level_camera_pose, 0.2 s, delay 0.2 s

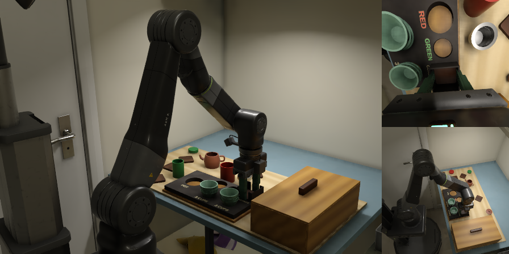R 164 598 1145, 0 100 0, 69 0 72, 53. Base. Camera 641, -1 32 95, 100 3 0
R541649536500600500569500572053 B500500500

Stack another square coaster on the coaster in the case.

R541649536500600500569500572068
